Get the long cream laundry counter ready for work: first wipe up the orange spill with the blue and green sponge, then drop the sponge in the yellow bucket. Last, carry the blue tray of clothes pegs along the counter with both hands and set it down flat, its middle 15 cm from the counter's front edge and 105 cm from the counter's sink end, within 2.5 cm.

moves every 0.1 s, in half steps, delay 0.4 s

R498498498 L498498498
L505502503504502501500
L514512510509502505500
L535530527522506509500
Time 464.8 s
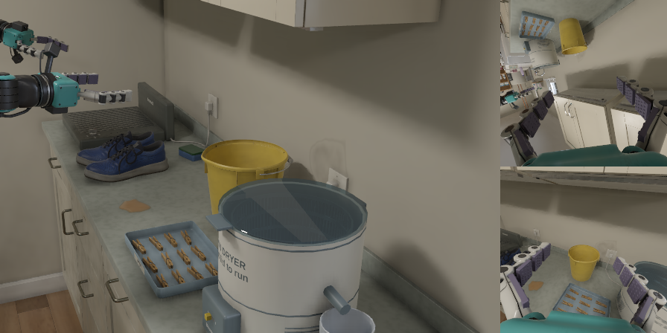C522 R429582565567511573572511432116e301539569 L354590701592526470531500595116e281537623

L560550543535512515500
L580568560548518519500
L595580572558524521500
L601586575562526522500
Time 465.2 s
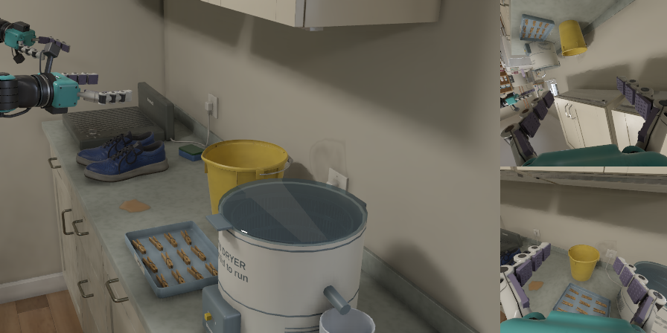C522 R429582565567512573572511432116e301539569 L356591702591528470532498595116e281537624

L603588577566530522500
L603588575566532522500
L601586575566534522500
L599584573566536520500
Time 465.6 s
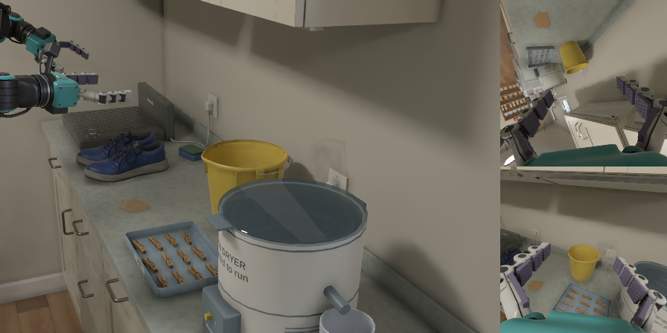C522 R429582565567512573572511432116e301539569 L369602712585543470543478588116e283536636

L597582572564538520500
L595580572564542518500
L594578570562542518500
L592578570562544518500
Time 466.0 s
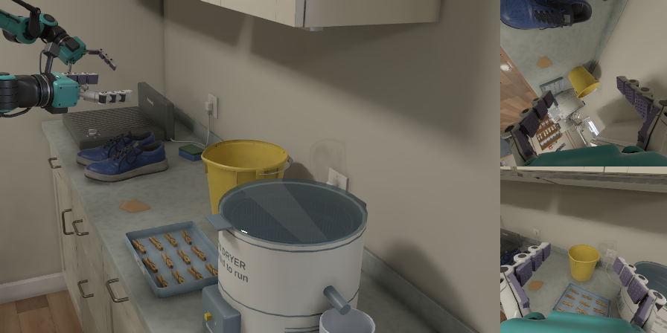C522 R429582565567512573572511432116e301540569 L385616724574562474561456566116e291538652

L590578569560546519500
L588576567559546517500
L585576565559548517500
L585578563557548517500
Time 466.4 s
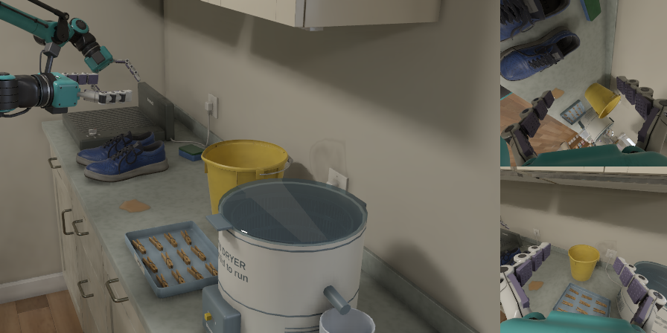C522 R429582565567512573572511432116e301540569 L400630735562577482577446534116e303543665

L583578562557550517500
L581578562555550517500
L579578560555552517500
L576580559553552518500
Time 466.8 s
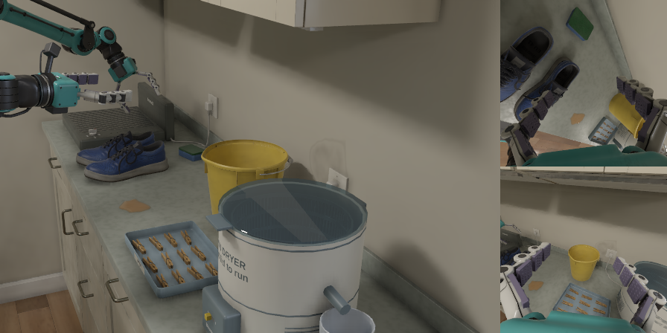C522 R429582565567512573572511432116e301540569 L415643746551586493586449495116e315552674

L574582557553552518500
L571582553553552516500
L567582550551550516500
R498496498 L555572542545544515500
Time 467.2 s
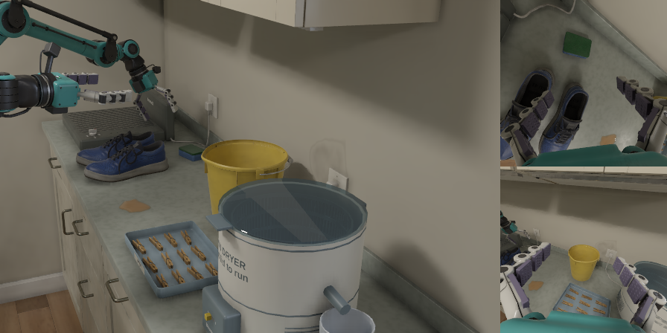C522 R429582565567512573572511432116e301540569 L428656756542591506583464458116e328563681

L540556532534534513500
L524534521522522509500
L510516511513512504500
hold
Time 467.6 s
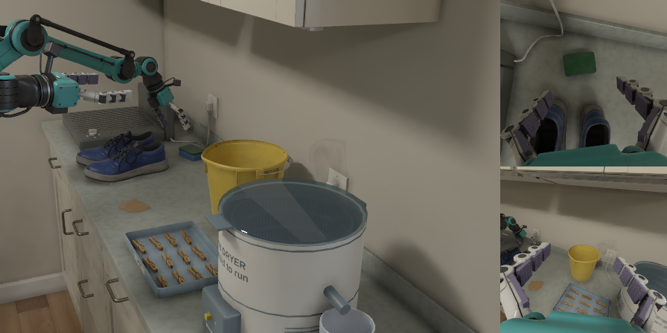C522 R429582565567512573572511432116e301540569 L439669764537591520569487429116e338576685

hold
hold
hold
hold
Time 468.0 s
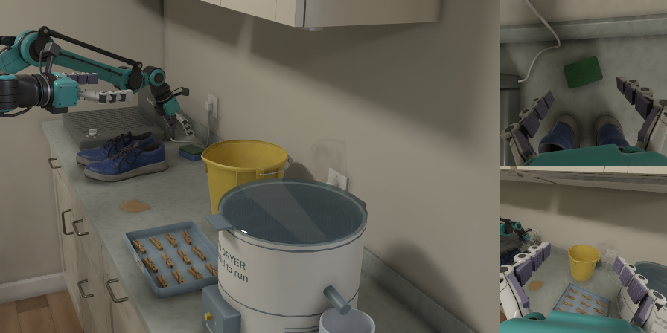C522 R429582565567512573572511432116e301540569 L444675768536589526560500420116e343584687

hold
L496494499
L496492499
hold
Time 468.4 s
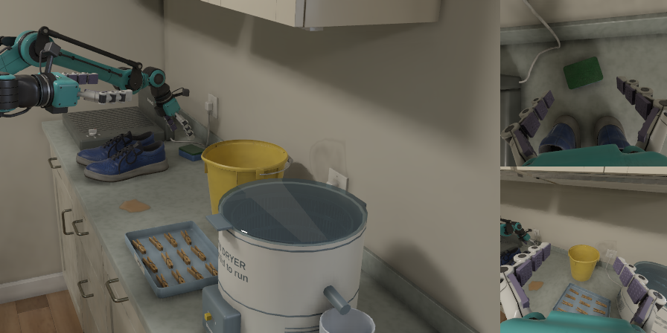C522 R429582565567512573572511432116e301540569 L444676768536589527559500419116e343584687

L498494498
hold
hold
L505508503
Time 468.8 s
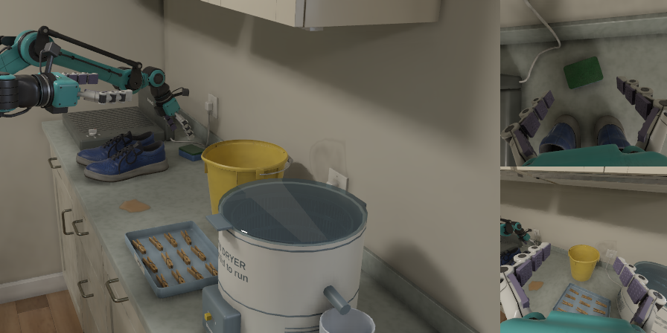C522 R429582565567512573572511432116e301540569 L443675768536589527559500420116e343584686

L511524508500498500500
L521548517
L528566524500496500500
L530570524
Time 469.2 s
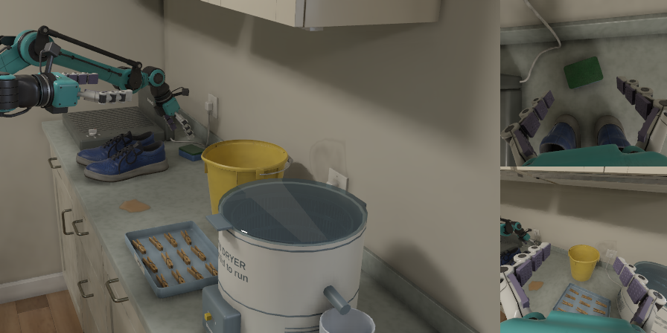C522 R429582565567512573572511432116e301540569 L443675768536589527559500420116e343584686

L526564520
L521552515
L514540512
L509526507
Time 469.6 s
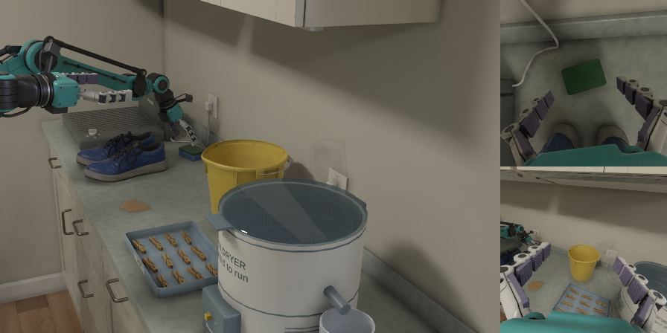C522 R429582565567512573572511432116e301540569 L447683771535589527561500420116e346592689

L505512503
hold
L500498498500500498463
L498496498
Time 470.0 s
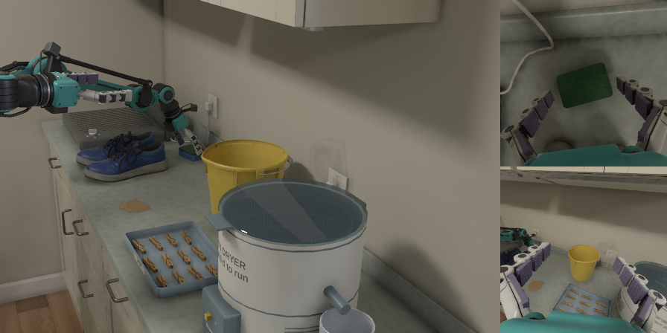C522 R429582565567512573572511432116e301540569 L451692773535589527561500421116e349604691

hold
hold
hold
hold
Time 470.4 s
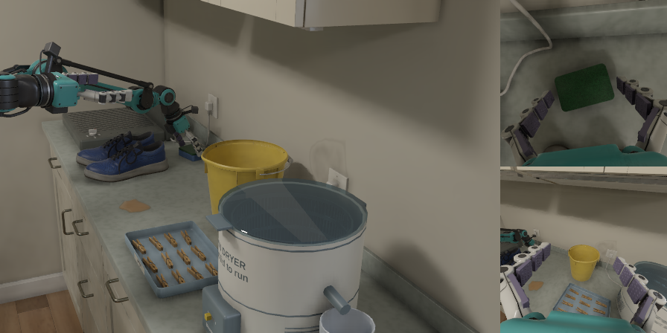C522 R429582565567512573572511432116e301540569 L451693774536589527561500421116e350607691

hold
hold
hold
L498482498
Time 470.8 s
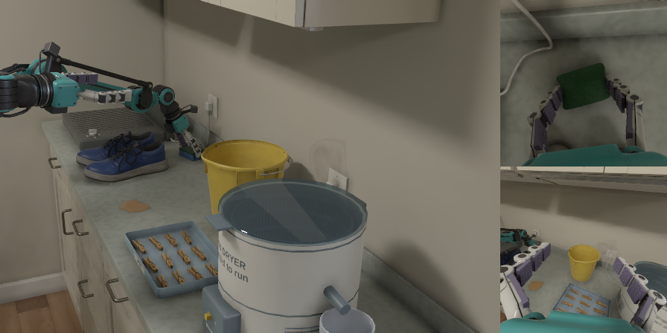C522 R429582565567511573572511432116e301540569 L451693773536589527561500421081e349606691

L495462495
L490430489
L488406476
L489402447500498502500
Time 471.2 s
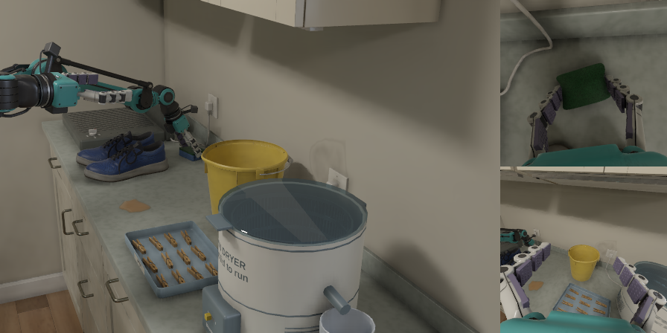C522 R429582565567512573572511432116e301540569 L451693774536589527561500421081e349606691

L496416414498498502500
L506446384498496502500
L513474364497496505500
L515494354497494505500
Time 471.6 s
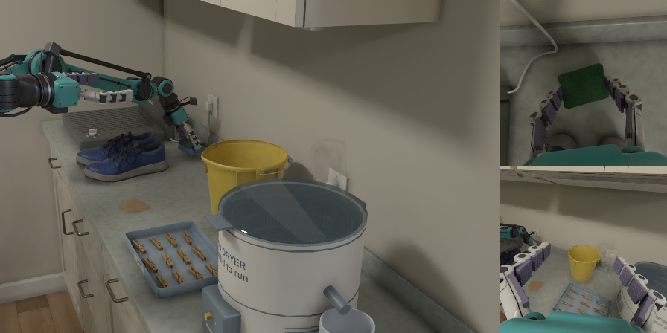C522 R429582565567512573572511432116e301540569 L450683772536589527561500421080e348598690

L512502348497494505500
L504504347497494505500
L492506347497494505500
L478508350495494505500
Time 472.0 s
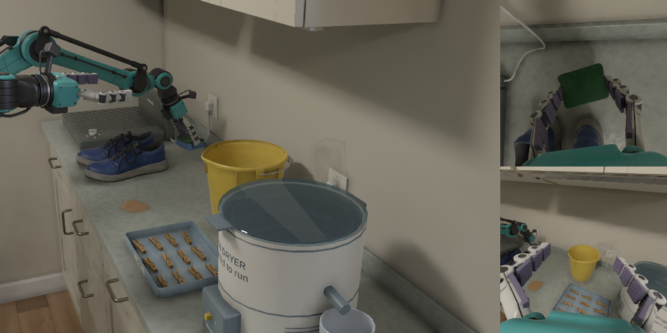C522 R429582565567512573572511432116e301540569 L451675754534590527563500422080e347583682

L466510351
L451512356495496505500
L439514360495494505500
L426514366495494505500
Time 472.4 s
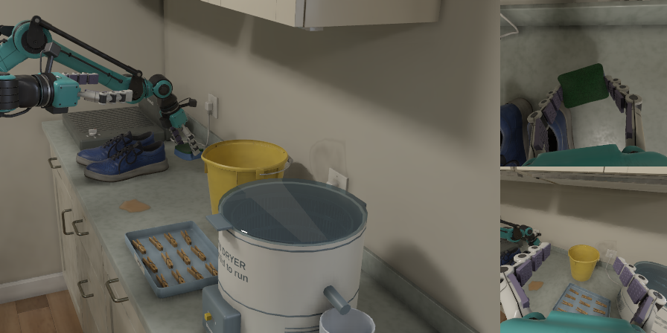C522 R429582565567512573572511432116e301540569 L451676730531591527565500424080e347575671

L418514369495494505500
L413516372495496505500
L413518376495496505500
L416528382495496505500
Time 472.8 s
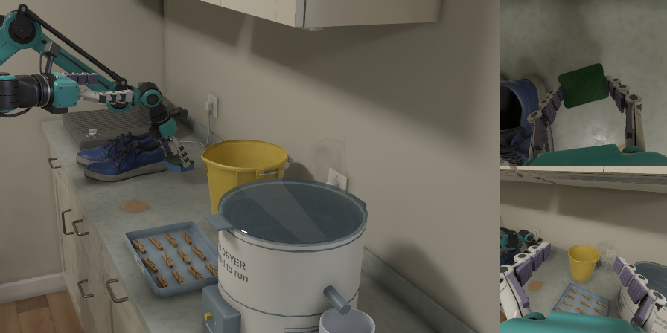C522 R429582565567512573572511432116e301540569 L444678707529592526567500426080e345566661

L422538393497494505500
L438542417497496505500
L456538442497496505500
L475526468
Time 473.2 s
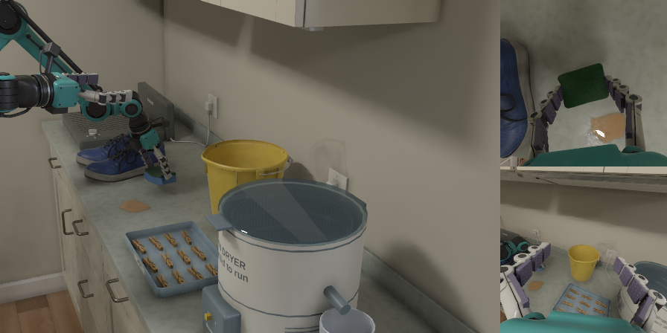C522 R429582565567512573572511432116e301540569 L431681687527593525569500428080e340559652

hold
L493504495
hold
hold
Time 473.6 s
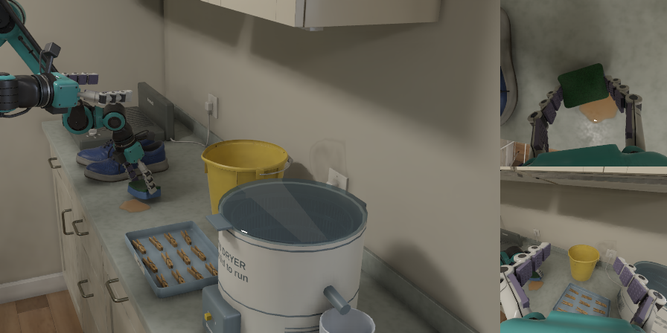C522 R429582564567512573572511432116e301540569 L422688674524594525571500430080e340557647

hold
hold
hold
hold
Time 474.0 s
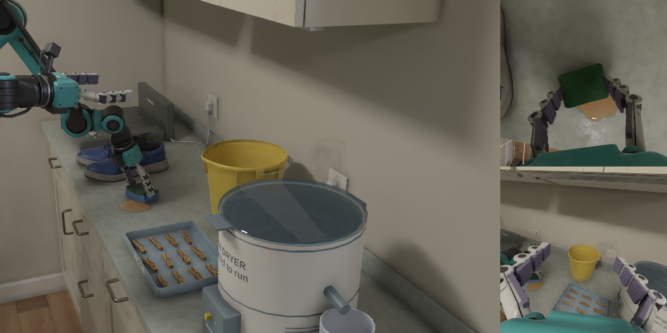C522 R429582565567512573572511432116e301540569 L421689673523594524571500430080e340558646

L498498502
hold
hold
L496512501
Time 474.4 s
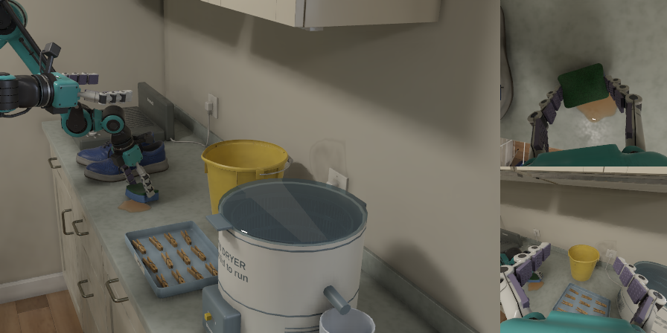C522 R429582565567512573572511432116e301540569 L421689673523594524571500430080e340558646

L493524497
L478526479
L461520460
L442510442
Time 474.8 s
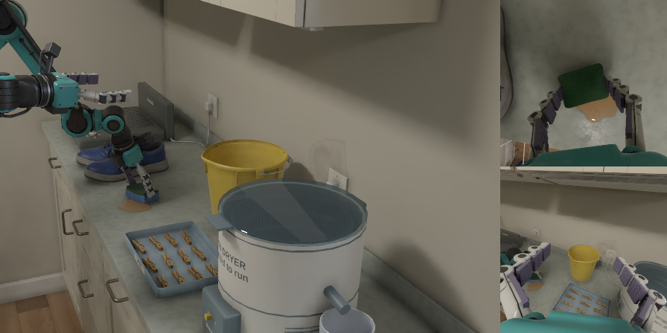C522 R429582565567512573572511432116e301540569 L421689673523594524571500430080e341558646

L430504430
L425502423
L430500420
L465500419
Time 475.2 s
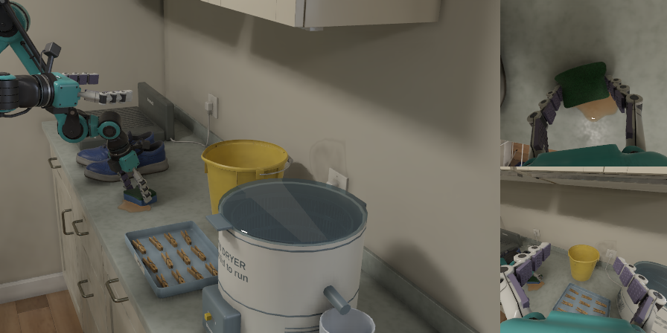C522 R429582565567512573572511432116e301540569 L418693670524594524571500430081e342560646

L504500422
L542500449
L567500485
L577500524
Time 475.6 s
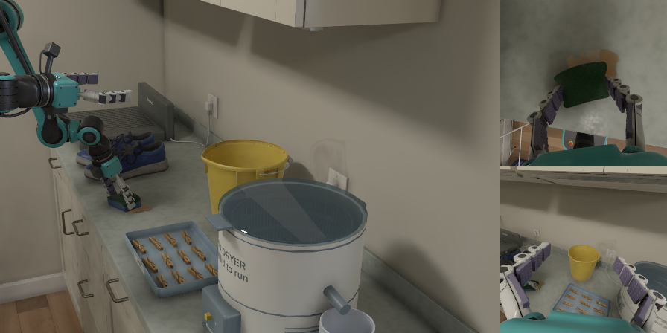C522 R429582565567512573572511432116e301540569 L407694658524594525571500430081e340557640

L577500552
L576500569
L575498575
L569482574
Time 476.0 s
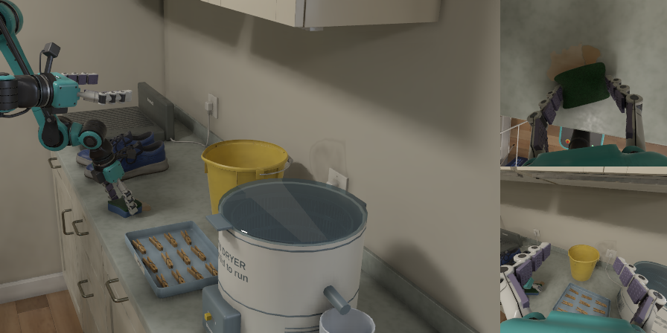C522 R429582564567511573572511432116e301540569 L413693651523594525572501430081e341557636

L561464567
L544452550
L527448532
L513458516
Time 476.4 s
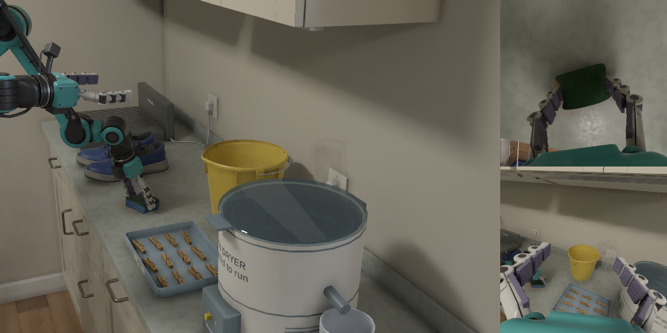C522 R429582564567512573572511432116e301540569 L425693661523594524571500430081e345561640

hold
hold
hold
hold
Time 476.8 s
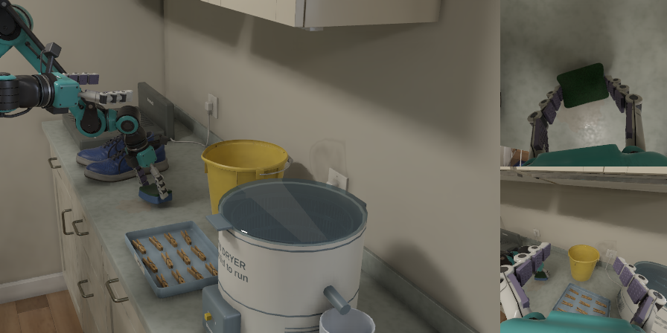C522 R429582565567512573572511432116e301540569 L432687668523594524571500430080e344561644

hold
L504482497500504498500
L511464494502508498500
L526432488502516498500
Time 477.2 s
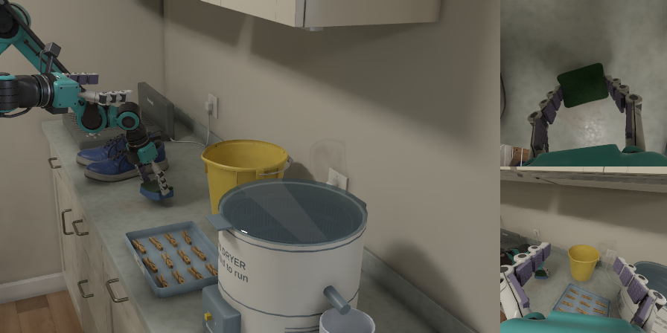C522 R429582565567512573572511432116e301540569 L433685669523594524571500430080e343560644

L538406482501522496500
L547384476501526496500
L550372474503528493500
L552366473503530493500
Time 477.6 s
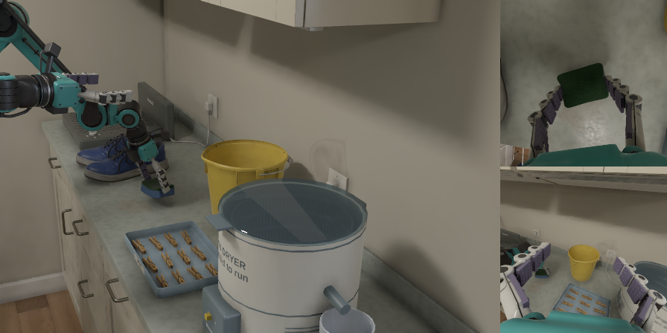C522 R429582565567512573572511432116e301540569 L434682668524594524570500428080e342559644

L554364473503532493500
L556364473503532493500
L558368472503532491500
L568376467503534491500
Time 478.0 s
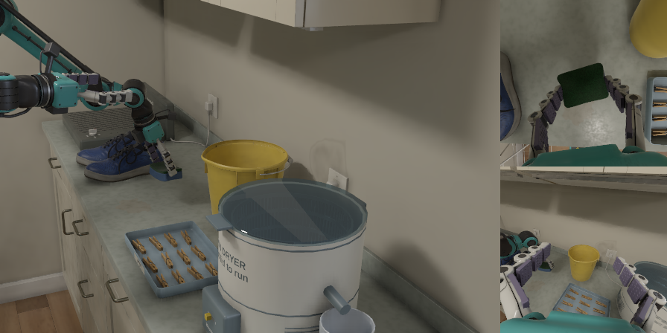C522 R429582565567511573572511432116e301540569 L442665665529593521559500419080e336554642

L580388459503534491500
L595408450503536491500
L610430440501536492500
L619458434501536492500
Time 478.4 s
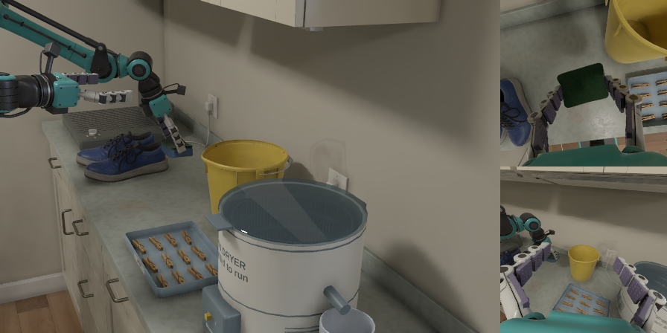C522 R429582565567511573572511432116e301540569 L451644660535592516544499410080e330550641

L625478431503534491500
L626492429503532491500
L622502430503532491500
L609522436501528492500
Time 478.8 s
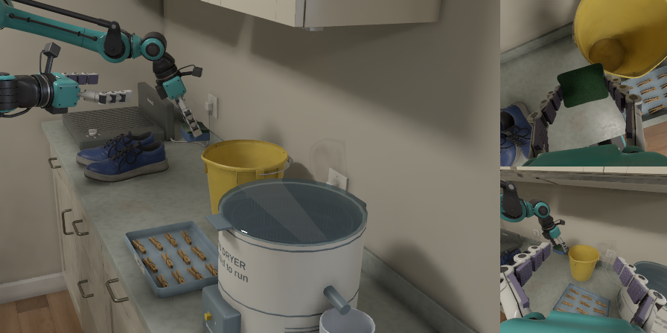C522 R429582565567512573572511432116e301540569 L466631652540591510526499404080e334552640

L593544447501526494500
L565566463
L539580478
L517576489499504496500
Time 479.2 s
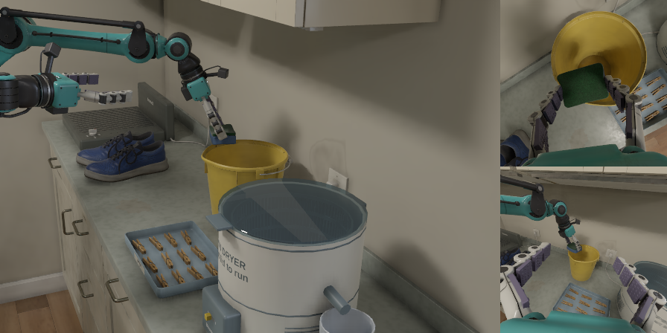C522 R429582564567512573572511432116e301540569 L486630641544590504509500400080e349565637

L505564495
L498540498
hold
hold
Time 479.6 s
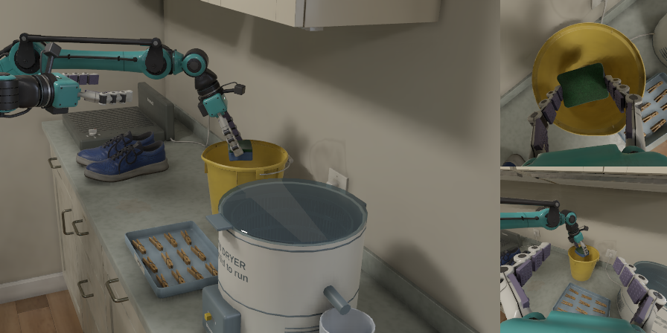C522 R429582565567512573572511432116e300540569 L497640635546589500500500400080e360581636

hold
hold
L498496502500500500529
hold
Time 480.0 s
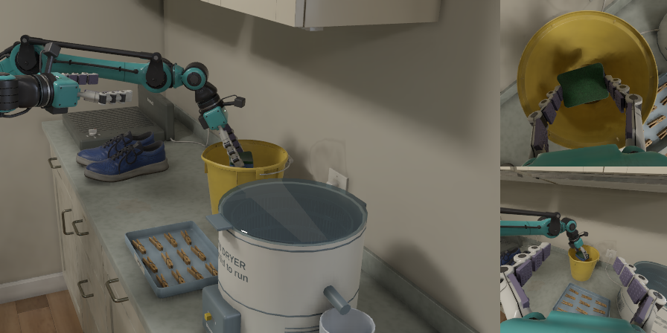C522 R429582564567512573572511432116e301540569 L497647635547588500500500400080e360582636

hold
hold
L496496501
hold
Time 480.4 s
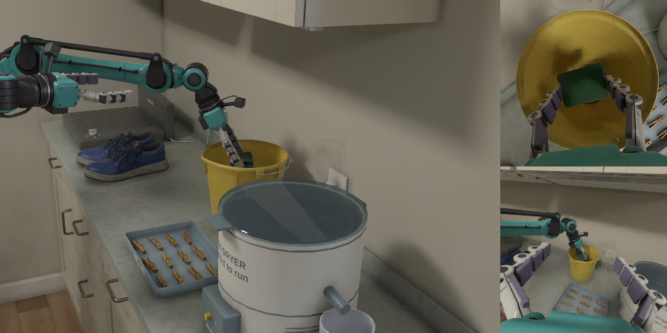C522 R429582564567512573572511432116e301540569 L497647635547588500500500400086e360582636

hold
hold
R500506500493498497500 L496490501
R506518497483496493491 L494482501
